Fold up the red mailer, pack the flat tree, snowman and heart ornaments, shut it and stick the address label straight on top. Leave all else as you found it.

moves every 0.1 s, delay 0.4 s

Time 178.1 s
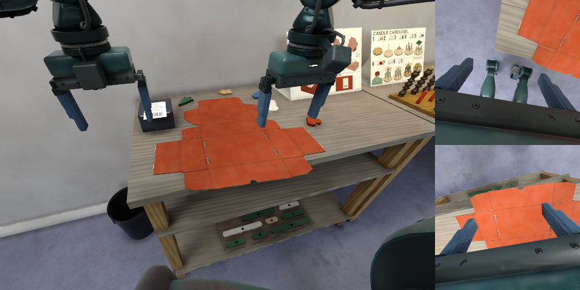C540 R536553334500600499404500472110e597491291 L450551329500600500596500528110e400504273

hold
B501498499
B503493497
B506486495
B509479493
B511474490
B512470488
B513468488
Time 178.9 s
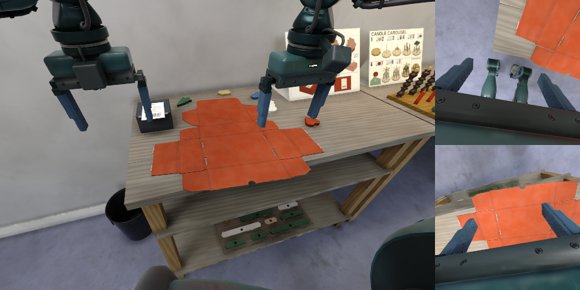C540 R536553334500600499404500472110e597491291 L450551329500600500596500528110e400504273

B514467488
B514467488
B513470488
B511473489
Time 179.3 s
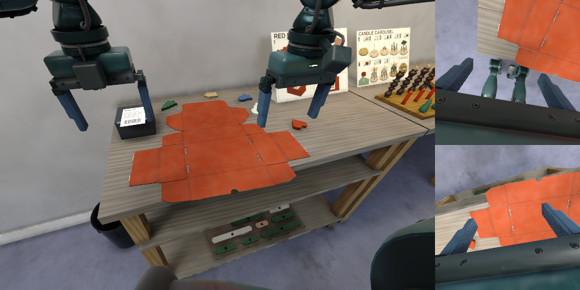C540 R536553334500600499404500472110e595491291 L450551329500600500596500528110e398504272

B509478492
B507484494
B504490496
hold
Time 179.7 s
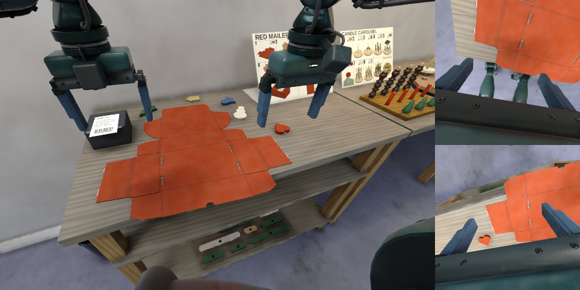C540 R536553334500600499404500472110e595491291 L450551329500600500596500528110e398504272

hold
hold
hold
hold
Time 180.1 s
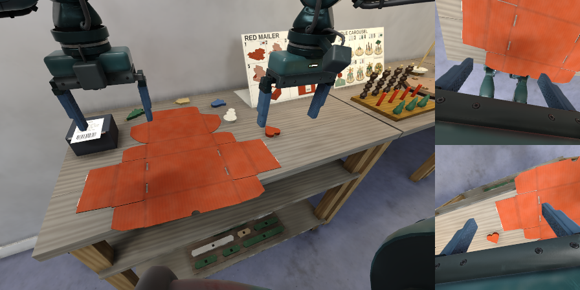C540 R536553334500600499404500472110e597491291 L450551329500600499596500529110e400504273

hold
R508488497510511502496 L496508514505500501490
R518475496521521503500 L492516529509500502500
R523470497524524506500 L492518533510500502500
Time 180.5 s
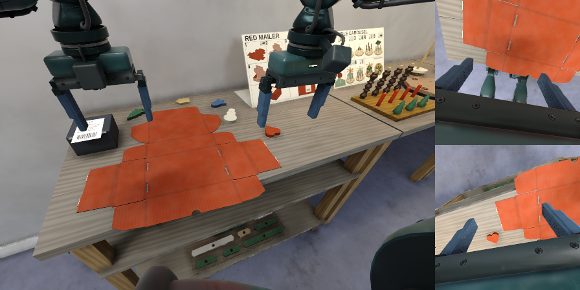C540 R536553334500600499404500472110e597491291 L450551329500600500596500528110e400504273

R526471503523524508500 L492518534511500502500
R533471510523522511500 L491519534511500502500
R539470516523521514500 L491518533511500502500
R544473521523519517500 L492518533511500502500
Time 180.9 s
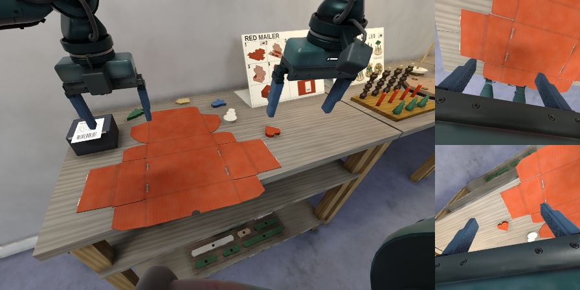C540 R541546333499598520400500493106e603490283 L447556337498600508596499528100e400506275

R545477525521517518500 L492517533510500502500e504508506
R539485528518512517500 L492516529509500502500
R531493529515507515500e499591536 L493513524508500501500
R526498532513505514500e489578532 L494513523508500501500
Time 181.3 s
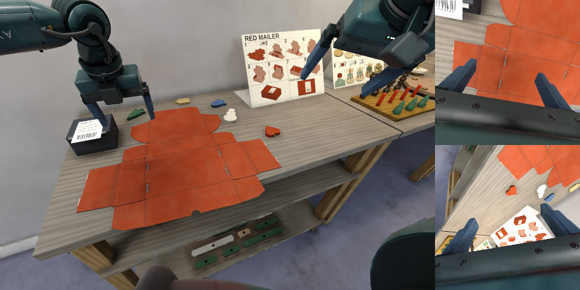C540 R556533338493584554405478523106e619503269 L443564352495597524596498528100e401511278

R516508543512499514500e485560519 L493514527509500502500
R501516553511492513500 L492516530510500502500
R481520553509488508500 L491518532510500502500
R465518546506487503500e495499511 L491517531510500502500
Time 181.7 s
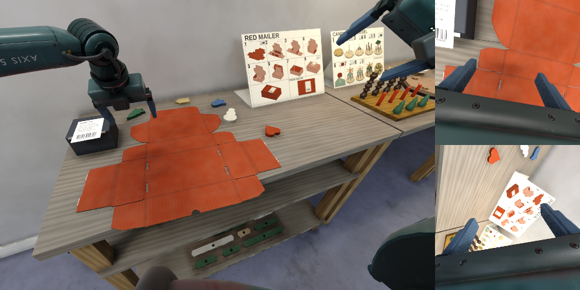C540 R571526350483563576419447526106e626540277 L440570364493593536596496528100e403515281

R458516537504488500500e489497522 L492516529510500501500
R455515532503488498500e481504530 L493515529510500501500
R451516530503487498500 L494511521507500501500
R447517529503487498500 L498504508
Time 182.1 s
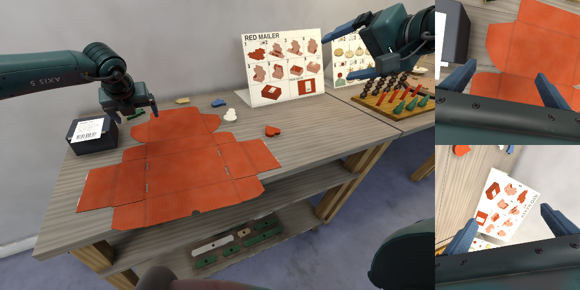C540 R568533372464548580427432508106e620559284 L436578377490586549596495527100e405520284

R443519526503487495500
R442521521502488490500 L500500500
R441523516501489487500
R441524514500490487500
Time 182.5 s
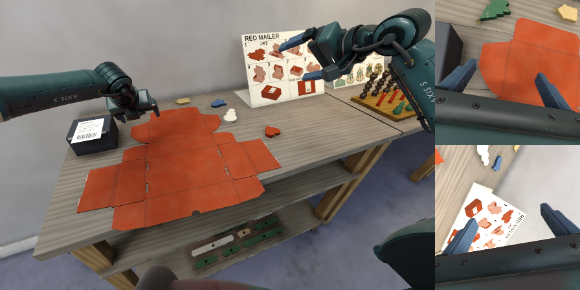C540 R547540386450545574426433491106e612561296 L434584388489580559596494526100e409527288

R442526513500490487500
R443529513501489486500e455500522
R452537515500493482500e454498519
R465546518498500475500
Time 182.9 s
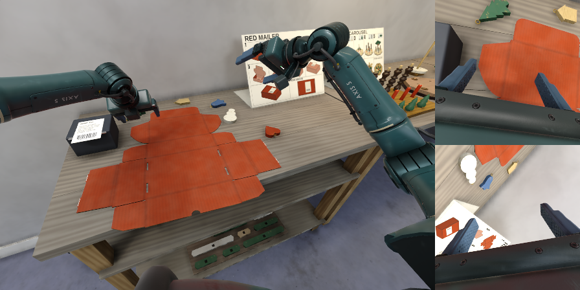C540 R521549395445551566420445476106e595565312 L434584388489580559596494526100e409527288

R476554520496504470500
R485560520496506467500
R494545515498506475500
R499520506499503489500
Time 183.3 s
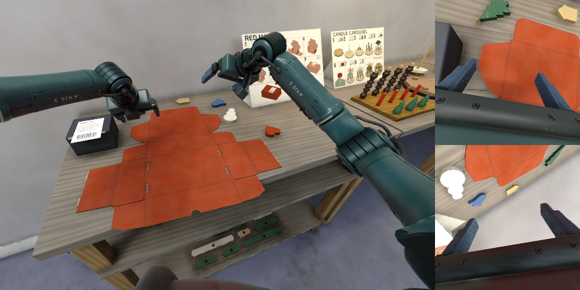C540 R498563401452565559412466466106e575563322 L434583388489580559596494526100e409527288

R502505501
hold
hold
hold
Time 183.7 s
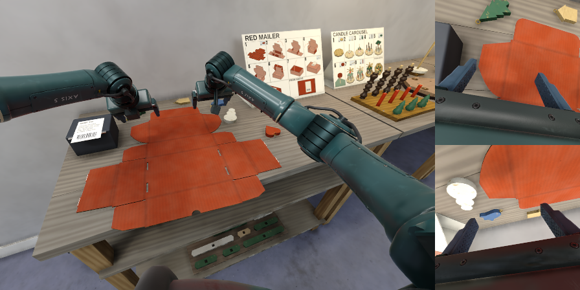C540 R492583408485579559404502473106e554558326 L434583388489580559596494526100e409527288

R498512509 L494511508
R494523517 L488522516
R492528520e480496500 L486527519
R494525519e478496499 L488525517
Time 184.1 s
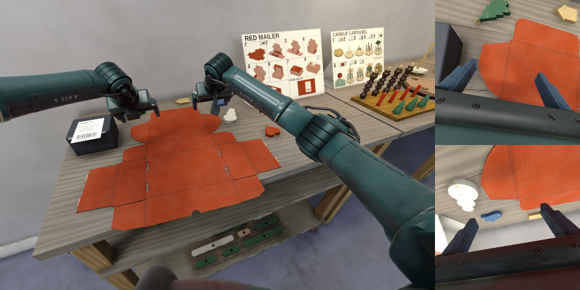C540 R492583408486580559404502473106e553558327 L434583388489580559596494526100e409527288

R496519513 L492521512
R497516507 L495517506
R499513503 L498512502
R500511500 L500511500
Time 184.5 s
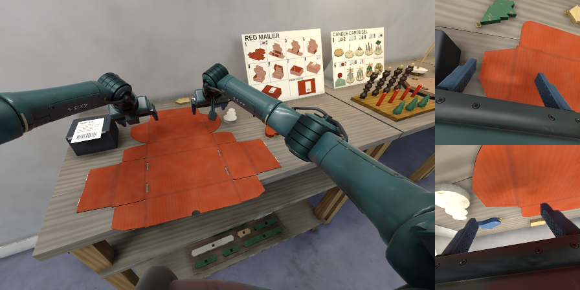C540 R490593415486580558404502473106e547558326 L429593394489580559596494526100e412534290

R500506500500500499500 L500507500
R501506499 L500504500500499500500
hold
hold
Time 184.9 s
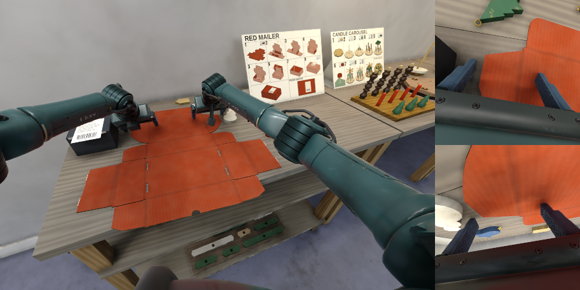C540 R489600418485580559404502473106e541558326 L427600396489580559596494526100e416540292

L507503502
L512503504499500500494
L512501504499501501500
L505499502499501503485
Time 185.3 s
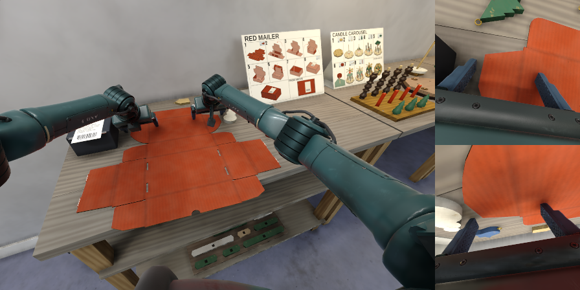C540 R488600418485579559404502473106e541558326 L427600397488579560596494527100e416541293

R499506499 L502495500499501505500
L503490500499501505481
L503485500500501497500
L506479501503501486480
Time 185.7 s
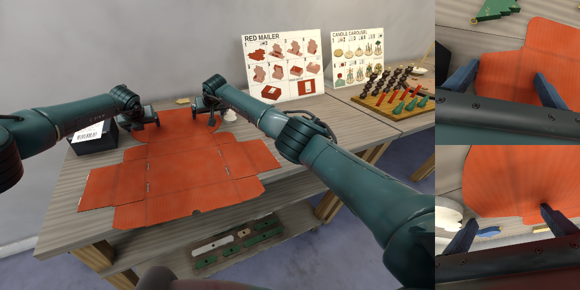C540 R489600419485579559404502474106e542558326 L429600398485580558596498528090e420541294

L508479502505501481500
L513481503506502479481
L517488504506502480500
L522495506505501482487
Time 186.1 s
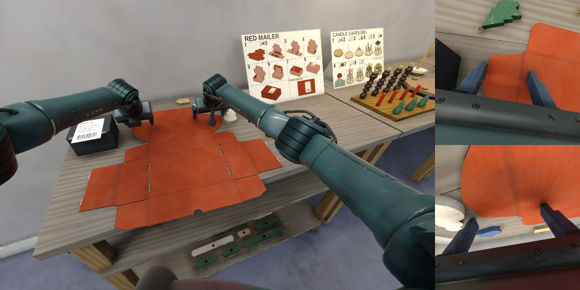C540 R490600419486579559404502474105e542558326 L427595397484580558596499528063e420539294

L527503507503501486500
L530511508502502488500
L531520508501502488500
L528529507501501488500
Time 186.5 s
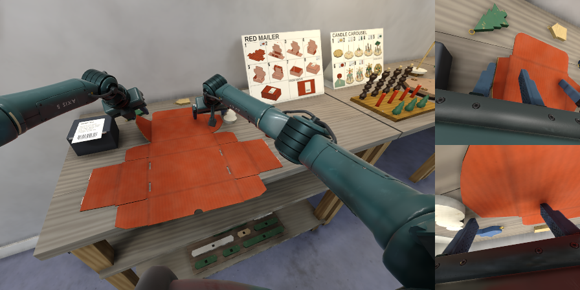C540 R490600419486579560403503474105e542558326 L429586398506576565592470526036e410537290

L520538505500500489500
R499506500498499500482 L511540504499500491500
R503504500498499505500 L511521504501501493500
R507502501497500508500 L505518502501500496500
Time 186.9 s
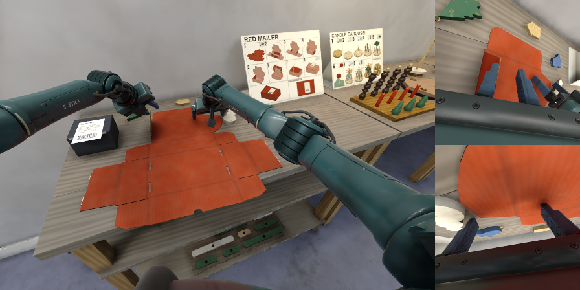C539 R489600419486579560403502474106e541559326 L441583402520569570585453522031e411539291

R506502501497500506500 L502512500
hold
hold
hold
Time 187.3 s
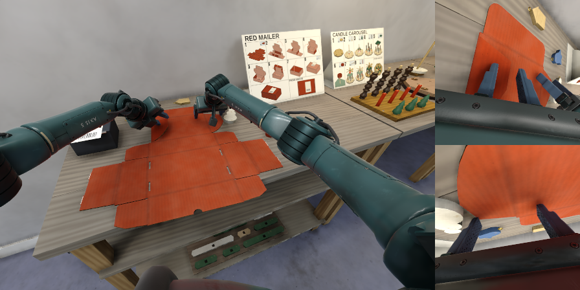C540 R489600418482579558404498473094e543559326 L447595402527566570580444522032e415549292

hold
R500503500499502500497
R499503500
R498501499499501497500
R497499498500501494490
R499495500502500493500
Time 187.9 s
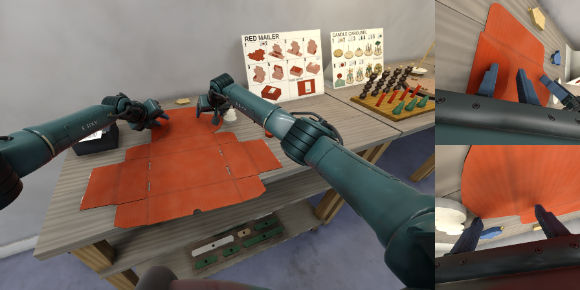C540 R490599419478579557404493473088e545560326 L447596403528564572579442521032e415550292

R503492502502500494486
R503486502499500502500
R501481501496500512484
R498481500495500518500
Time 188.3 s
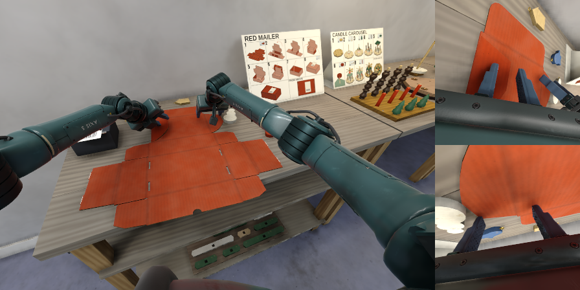C540 R490599418483580558403498475076e543558326 L447596403528564571579442521032e415550292

R494484499495500519487
R489488498495500518500
R485492497496500516491
R481498496496500513500
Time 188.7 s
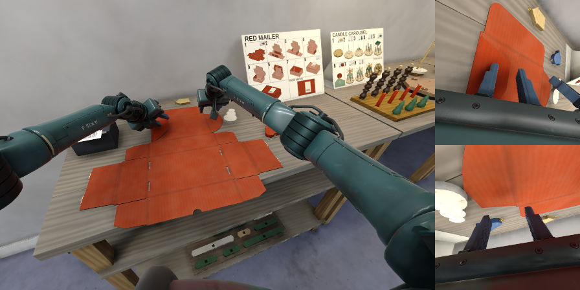C540 R491592419480580557404494474053e545556327 L447596403528564571579442521032e415550292

R479502496497500510500
R476508495497500510500
R476512494497500510500
R480516495498500510500
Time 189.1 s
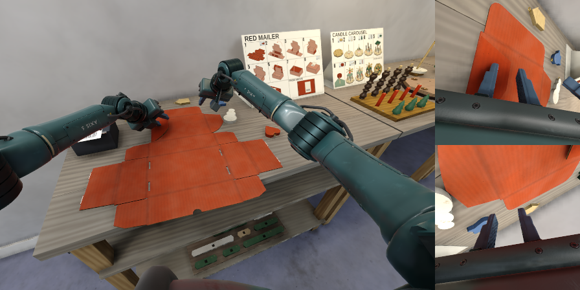C540 R486586417459575552409466476032e549557327 L447596403528564571579442521032e415550292

R485519497498500509500 L502507500
R490518499498500506500 L504498501498501500500
R495513500499500503500 L505486501498502501540
R499506500 L504469498498501505540
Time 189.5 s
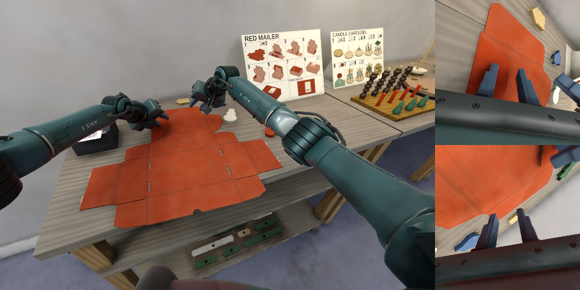C540 R476589415447570548415451478032e545560326 L447596403528564571579442521032e415550292

L502459490497500509540
R504493500502500495500 L500471474496501511540
R508485502503500489500 L499489460496501511535e469467484
R510482503503500486500 L498497450496500510500e468466480
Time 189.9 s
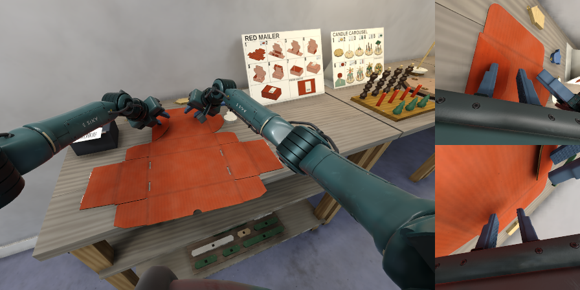C540 R472595413441566547420443479032e544564324 L448594403528566570580443521037e416548292

R511486503504500485500 L499499442496500511500e471468478
R511492503504500484500 L502501438495500512500
R512494503504500483500 L506505436494501513500
R514496500504500484497e497495501 L509509437494501513500
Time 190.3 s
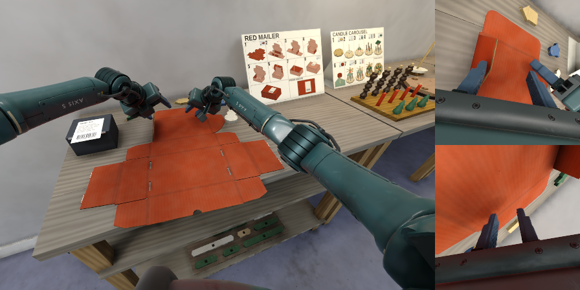C540 R473593414446569548416450478032e544562325 L448582393518573566587457523073e407534288

R516499495502500485500e503499500 L510511438495500513500
R517502491501500485500 L510513440495500513500
R518503488500500486500 L510518444495500512500
R516504489500500489487 L509524456496500509500
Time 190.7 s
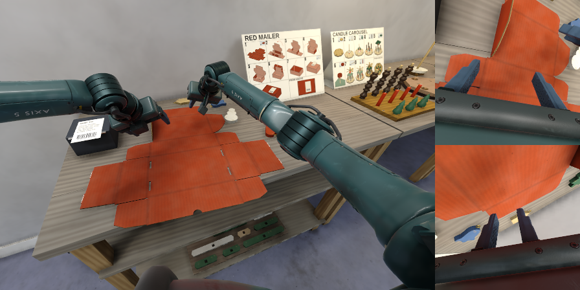C540 R478588415464577553407473476032e543555326 L449582366504579561594476525090e397521279

R509504494500500494500 L505532476497500505500
R502503498499500498480 L502534493
L500527499
R499500500 L501516500
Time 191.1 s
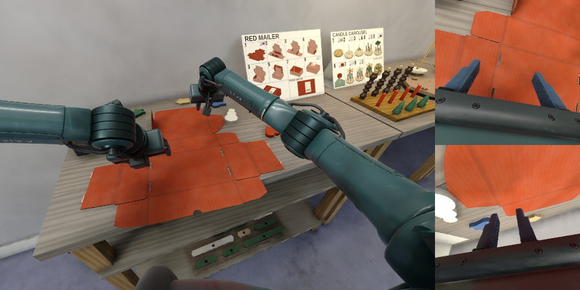C540 R486588412482582554403495475029e546556327 L454588340489582556596495526090e397515277

L500511499
hold
hold
hold
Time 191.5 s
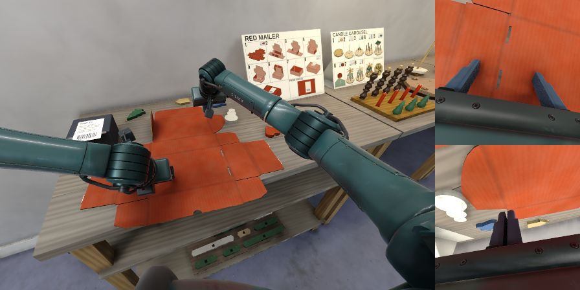C540 R488590410486583554403500475000e547556327 L455600334485583554597500526089e400521281

hold
hold
R499502502
hold
hold
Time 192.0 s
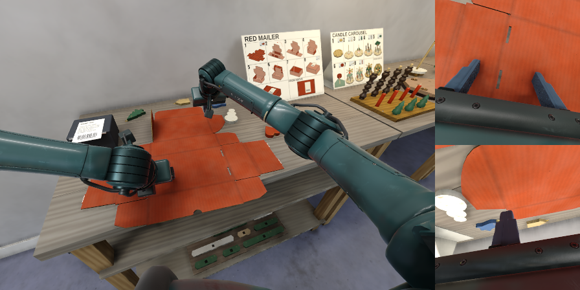C540 R488590410486583554403500475000e547556327 L455600334485582556597500526089e400521282

hold
L500495504498501500460
L499481511498501500460
L498479532500501500460
R501499500501500500540 L499487549500500500465e513498508
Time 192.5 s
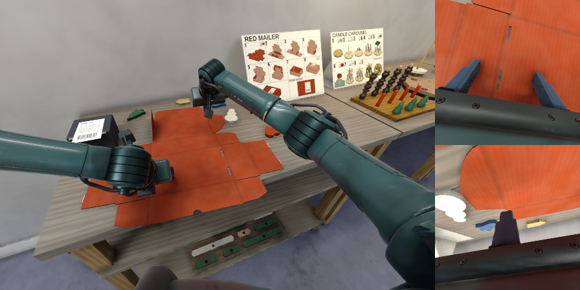C540 R488590410486583554403500475000e546556327 L455600334485582556597500526089e400521282

R501502502500500501540 L499496557500500500500e519504513
R502504504500500501540 L499498558
R501503505501499501540 L498498559501501500500
R501503505501499502540 L498498559
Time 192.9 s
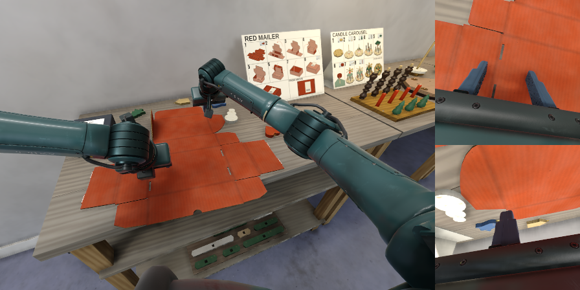C540 R488589410486583554403500475000e546556327 L454594344485583555597500525062e400518281

R502503505500500502540 L498499557
R503503504500500501540 L499501554
R501502504501500501539 L499511541501501500500
R501503505501500502500 L498522526
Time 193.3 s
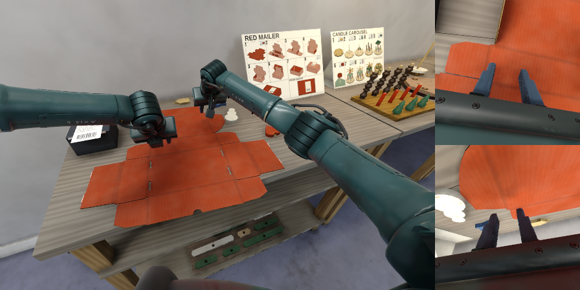C540 R488590412484582555403499474035e547556327 L453593369486583555597500525040e410522288

R501503505 L499524513
R502503505500500501500 L500520505
R502502504500500501500 L500512501
R502504506500500502500
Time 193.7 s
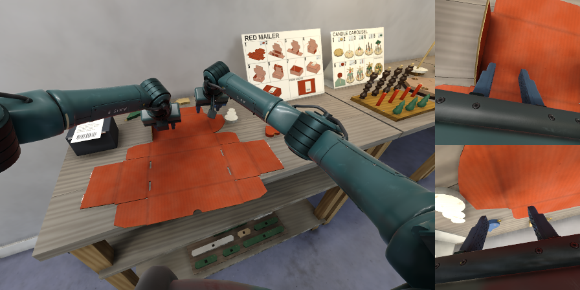C540 R489591414482581555403497474071e547556327 L452596390486583555597500524040e424533294

R501506507 L497513499499499500500
R501505506501499501500 L494513497
R501503506501499501500 L491513496498498500500
R502504505500500501500 L488513495498497500500
